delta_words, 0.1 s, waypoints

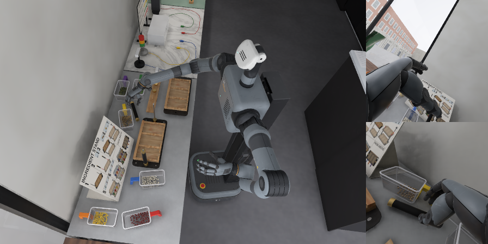R -287 1397 1052, -4 94 -34, -94 -15 -29, 37, tips 17 20 123, 26 74 125, 6 74 125, -13 40 67. L 170 1102 503, -80 12 59, 57 44 69, 96, tips 17 13 122, 29 -106 123, 6 -107 125, -18 -107 121. Base. Camera 1462, 4 84 55, 100 -5 0

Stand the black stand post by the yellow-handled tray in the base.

R left 1 down 40 near 8 tipaway 1 ccw 1 open 1t500500500i500500500m500500500r500500500 L right 0 ccw 1t500500500 B500500500
